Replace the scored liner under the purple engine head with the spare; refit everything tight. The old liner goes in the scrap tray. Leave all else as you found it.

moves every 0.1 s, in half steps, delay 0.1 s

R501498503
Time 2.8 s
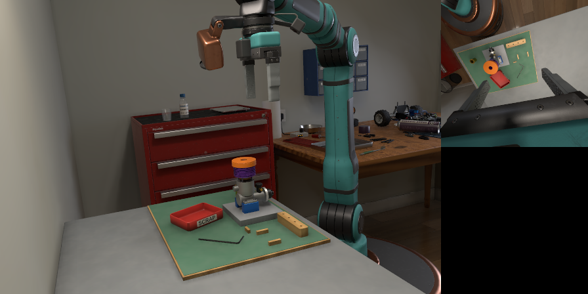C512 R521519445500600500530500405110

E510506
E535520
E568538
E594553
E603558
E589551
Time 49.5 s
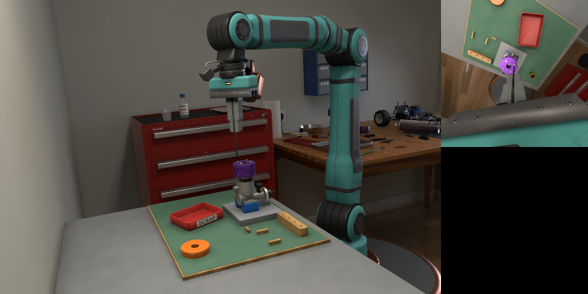C512 R507540472500600500415500552003

R501520502
R501518502
R503512501500496500500
R503506498500490500500
R504502500500484500500
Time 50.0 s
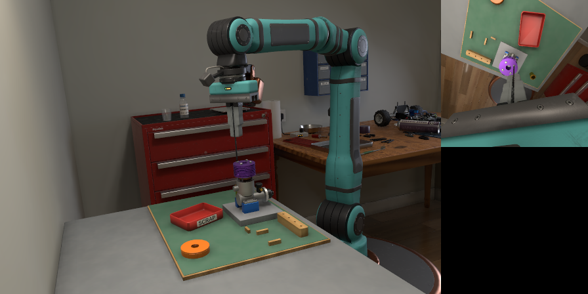C512 R507543472500600500414500552003

R504502502500482500500
R501502506500480500500
R499502507500480500500
R496502506500480500500
R495502503500480500500
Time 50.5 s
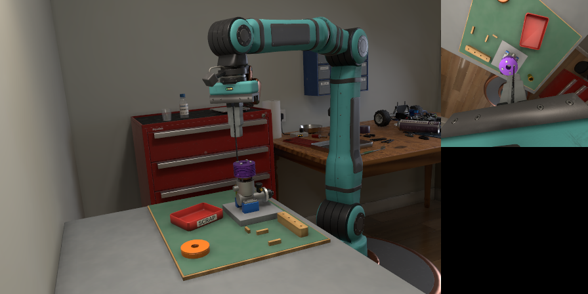C512 R507543472500600500409500541003

R496500500500480500500
R497500497500480500500
R499500496501480502500
R501500496499480503500
R502502499499482503500
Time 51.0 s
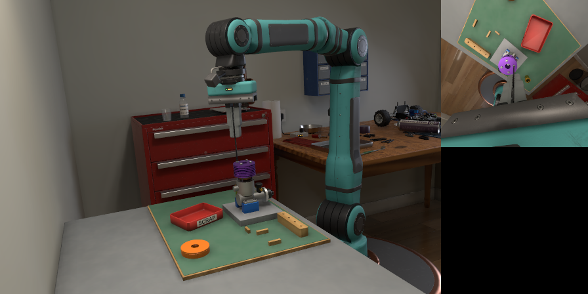C512 R507543472501600501404501529003

R502504501498480501500
R501504502498462501500
R499502502498440500500
R498500502498420500500
R498500502498410500500
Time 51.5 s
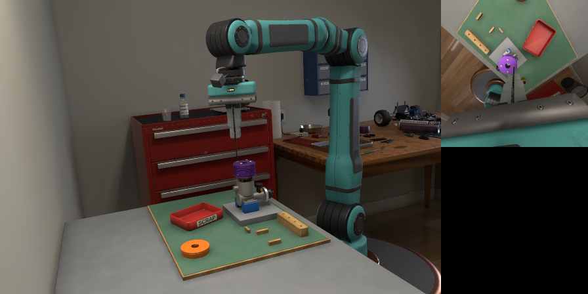C512 R507544472500600500400500507003

R498500500500406502500
R498500500500404502500
R498500500500404502500
R496500499500404500500
R496500498500404500500
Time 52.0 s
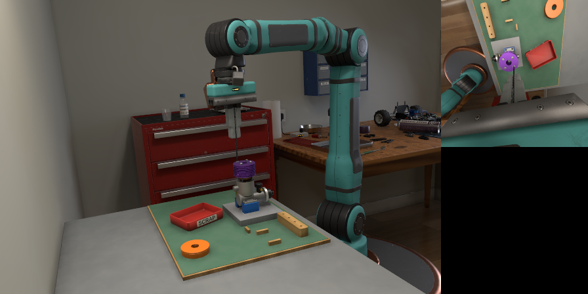C512 R506544472500600500414500449003

R498500499500410500500
R498500499499432502500
hold
hold
hold
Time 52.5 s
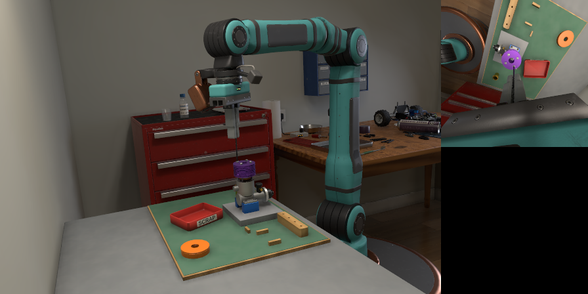C512 R505544471500600500446500416003

hold
hold
R500500500501476502500
R500498500501450502500
R501498497501416502500
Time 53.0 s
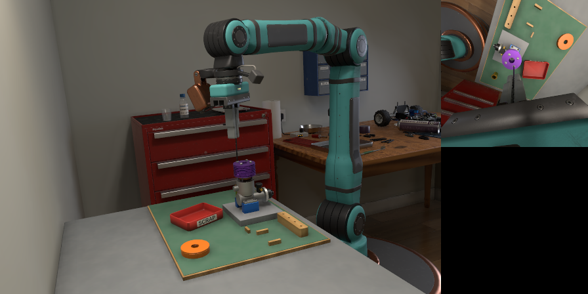C512 R505544471500600500451500413003

R500498496498390501500
R500498496498374501500
R501498496498366500500
R502498496498362500500
R503498494498360502500
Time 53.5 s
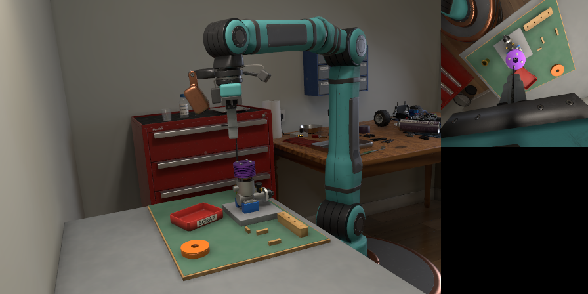C512 R505544470500600500521500402003

R504498495499360502500
R505498496499360502500
R507500498499360502500
R507500499499360501500
R507500500498360501500
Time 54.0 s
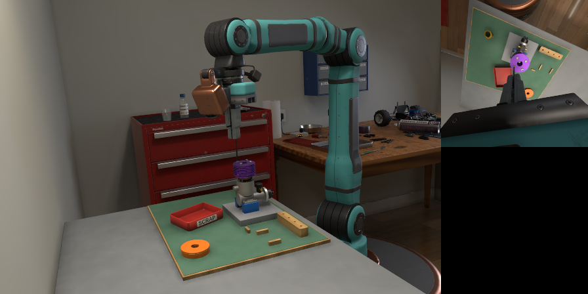C512 R506544469500600501590500457003

R506500500500360500500
R506500501500360500500
R508500502500360500500
R507500503498360500500
R507500505498360499500
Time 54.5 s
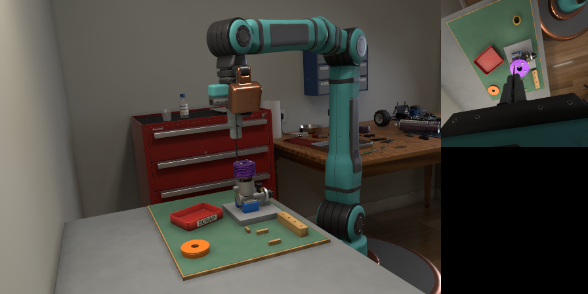C512 R507544469500600500590500544003

R506500506498360499500
R505500507500360500500
R503500508500360500500
R504500507500360500500
R502500508500360500500
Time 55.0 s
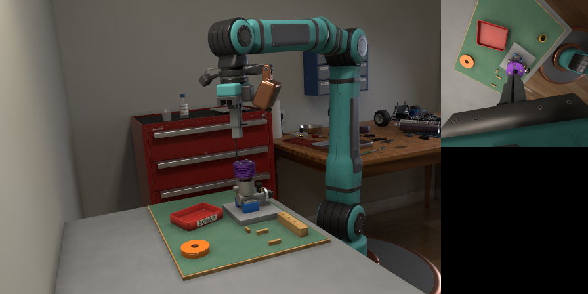C512 R508544470500600500520500598003

R501500508500368500500
R502500506500412500500
R501498502500462500500
R502496501
R502494501
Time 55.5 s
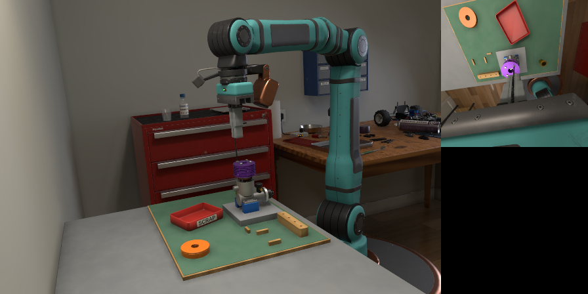C512 R508544471500600500459500591003

R502490501499504502500
R502486501
hold
hold
hold
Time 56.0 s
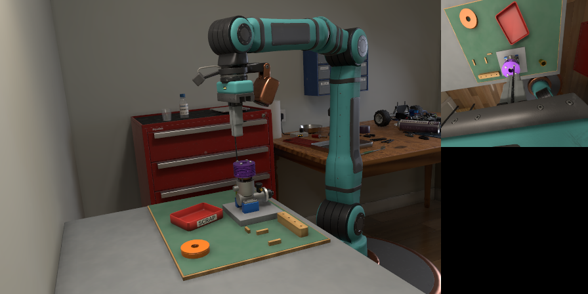C512 R508542471500600500461500592003

hold
R503496503500522500500
R503494503500546500500
R505492504500582500500
R505490504500608500500
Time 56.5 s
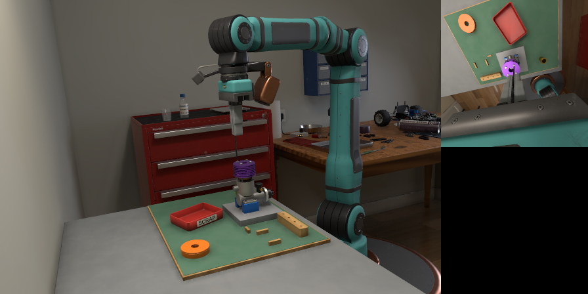C512 R508542471500600500478500598003

R505490503498628500500
R506490504498638500500
R506492503498644500500
R507494504500646500500
R506496504499646498500
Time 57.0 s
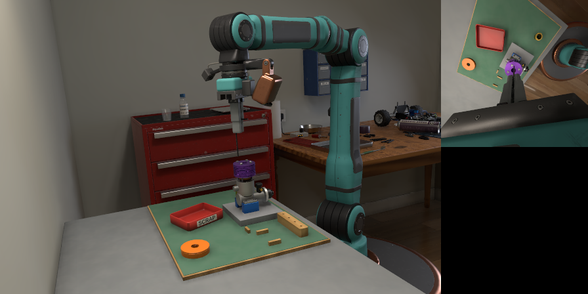C512 R509540471500600500553500585003

R506498505499646498500
R506498505499644499500
R507498504500644500500
R507496505500646500500
R508496503500646500500
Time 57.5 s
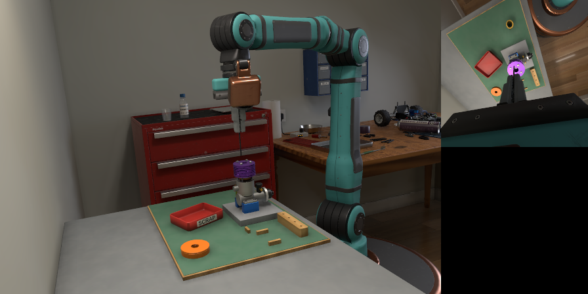C512 R510540472500600500600500498003

R506496504500646500500
R507498505500646500500
R506498504500646500500
R506498506501646502500
R507496504501646501500
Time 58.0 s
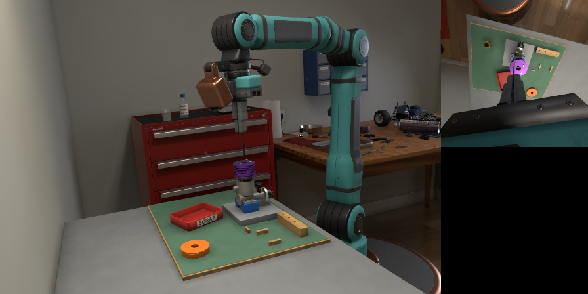C512 R511540472500600500557499418003

R507496505500646500500
R507496503500646500500
R505498503500646500500
R506498504500646500500
R507498505500646500500
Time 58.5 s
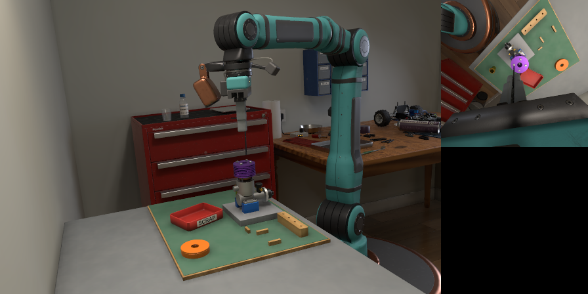C512 R511540473500600500466500406003

R506496504500646500500
R508496505500646500500
R505498503500646500500
R506498505500646500500
R507498504501644498500
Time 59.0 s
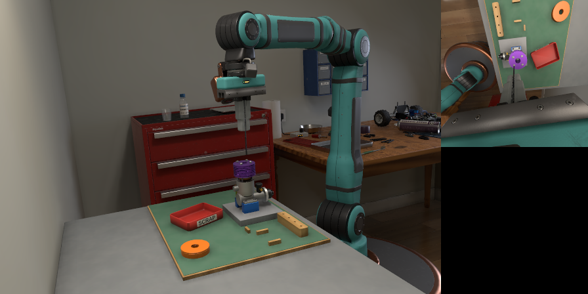C512 R512540473500600500404500472003

R507496504501640498500
R506496503500620498500
R504498504500596500500
R503498503500562500500
hold
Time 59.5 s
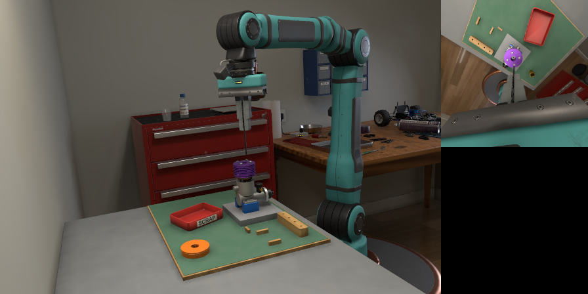C512 R513540474500600500411500545003

hold
hold
R501498502498502501500
hold
hold
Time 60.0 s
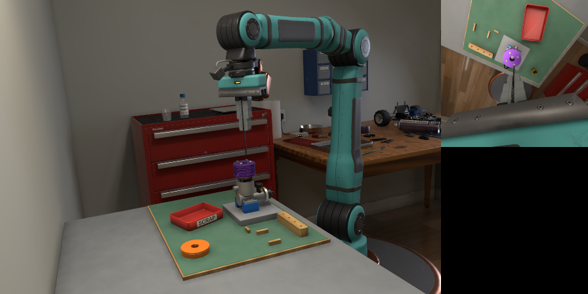C512 R513540474500600500414500551003

hold
R502506499
R502514499
R502520499
R500518500
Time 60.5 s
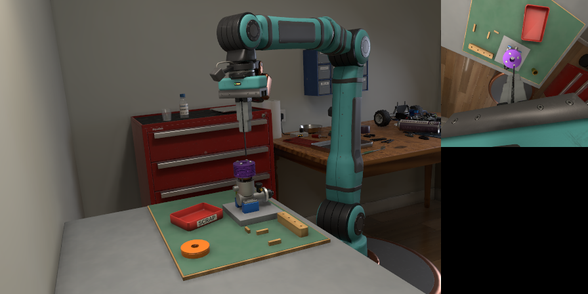C512 R513542474500600500414500551003

R498512501500494500500
R498506501500488500500
R500502500500484500500
R502500499500482500500
R504500500500480500500
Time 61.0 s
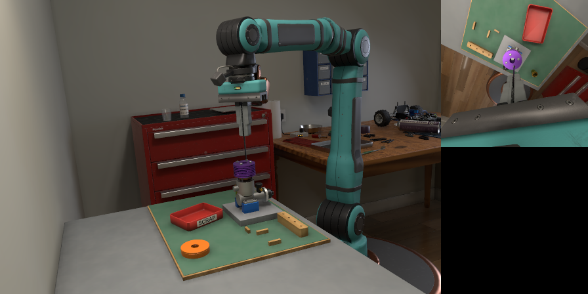C512 R513543474500600500411500545003

R504500500500480500500
R504500505500480500500
R502500505500480500500
R500500506500480500500
R498500505500480500500
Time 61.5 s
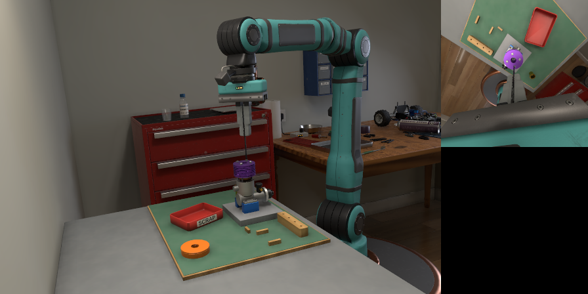C512 R513543474500600500406500533003

R497500503500480500500
R496502501500480500500
R500502500501482502500
R502502499501480502500
R502502500500462502500
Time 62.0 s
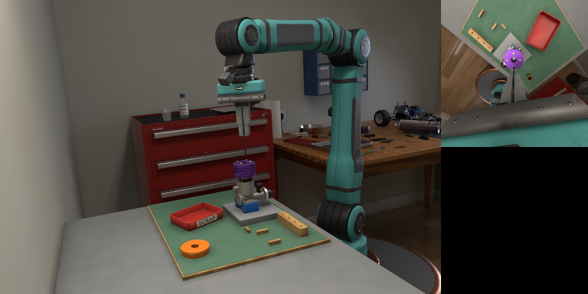C512 R512543474501600500402500521003

R500502500498440502500
R498502500498422500500
R498500500498412500500
R498500500498408500500
R498500498500404500500
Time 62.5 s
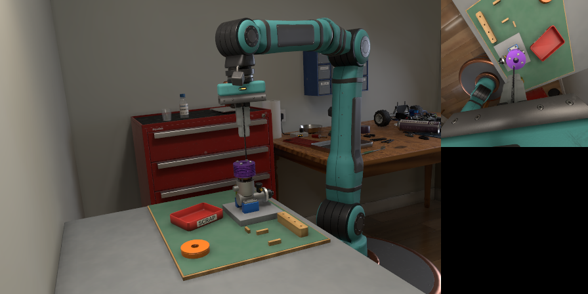C512 R512544474500600500403500476003

R499500498500404502500
R499500497499404502500
R499500497499404502500
R500500497499410502500
R499500499500432500500
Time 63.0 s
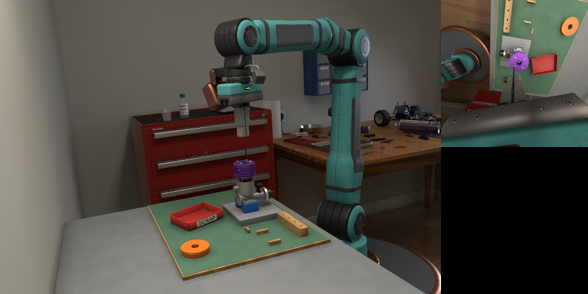C512 R511544473500600500435500424003

R500500500
hold
hold
hold
hold
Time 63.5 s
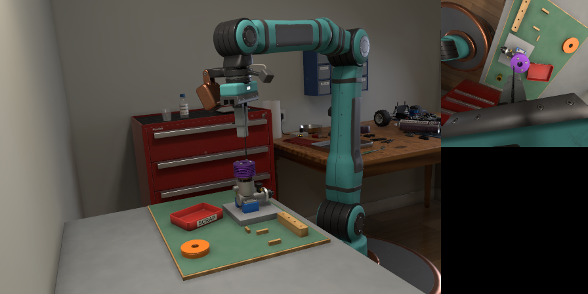C512 R511544473501600500449501414003

R502498499498476501500
R502498499498450501500
R501498497498416501500
R501498497498390501500
R501498496498374501500
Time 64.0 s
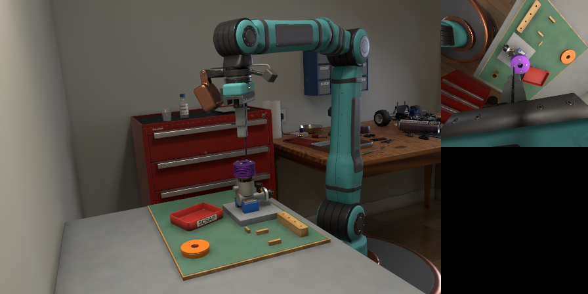C512 R511544473501600500480500402003

R501498496498366502500
R504498496498362502500
R505498497500360502500
R504498495500360500500
R505498496500360500500
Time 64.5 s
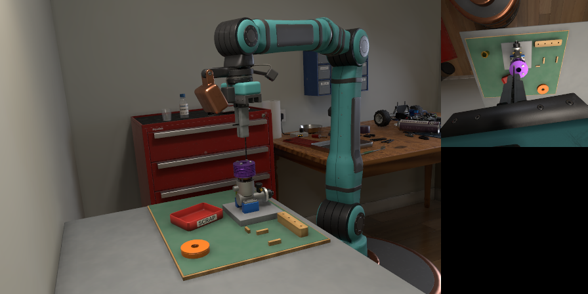C512 R511544472500600500564500423003

R505498497498360499500
R507498499497360500500
R507498501497360499500
R507498502498360501500
R506498501498360500500
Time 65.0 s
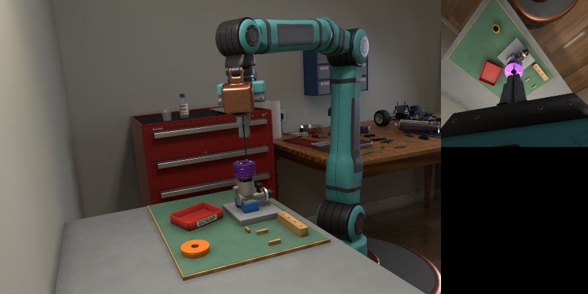C512 R512544471500600500600500503003

R506498502500360500500
R505498503500360500500
R505498504500360500500
R504498505500360500500
R504498507499360501500
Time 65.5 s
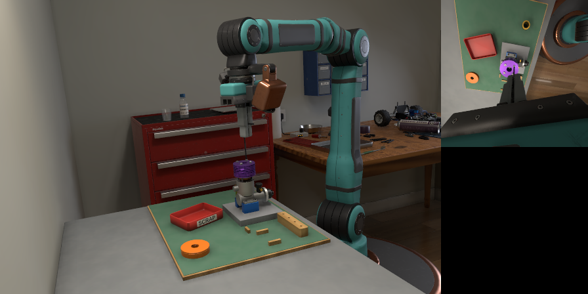C512 R513544472500600500559500581003

R503498508498360501500
R502500508498360501500
R500500506500360500500
R501500506500370502500
R500498504
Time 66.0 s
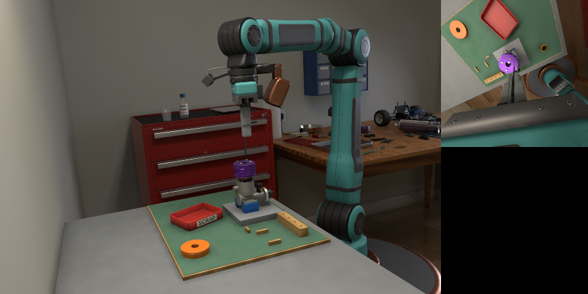C512 R514544473501600500474500596003

R501498502499462502500
R500496500499494502500
R500494500
R500490500
R502486501
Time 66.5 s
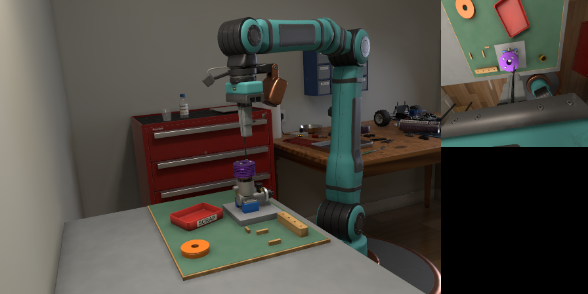C512 R513543473500600500458500591003

hold
R502490501
hold
hold
hold
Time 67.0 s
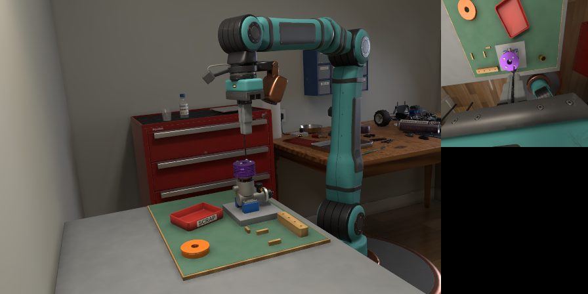C512 R513542473500600500458500591003

hold
R502496501500522500500
R500496500500546500500
R499494497500582500500
R499492497500610500500
R499490496500630500500
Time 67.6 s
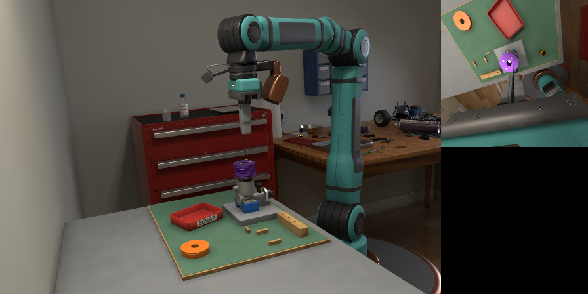C512 R513541472500600500490500599003

R498490496500638500500
R498492496500642500500
R499494496498644501500
R498496496498646501500
R499496496498646501500
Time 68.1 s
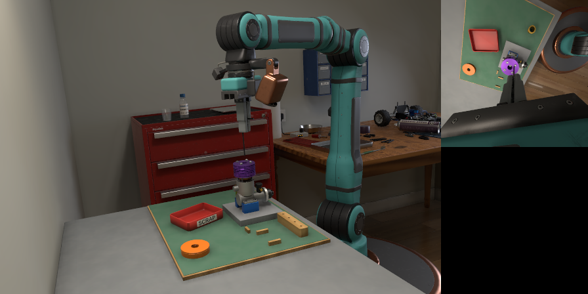C512 R512540471500600500573500569003

R497498494499646499500
R499498494498646499500
R498498495500646500500
R499496496500646500500
R498496496500646500500
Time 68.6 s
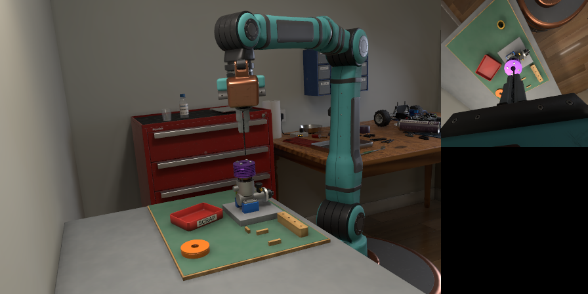C512 R512540470500600500598500481003

R497496494500646500500
R498498494500646500500
R498498494501646502500
R497498494501646501500
R498496496500646500500
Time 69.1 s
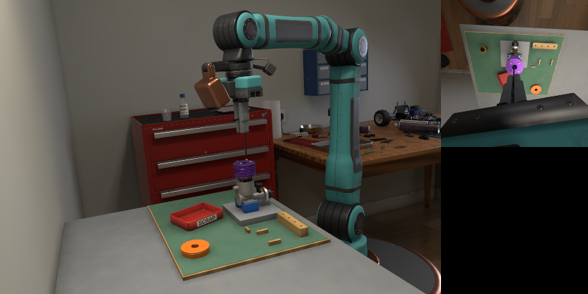C512 R511540469500600500542500409003

R498496495500646500500
R499496496500646500500
R498498496500646500500
R497498496500646500500
R498498494500646500500
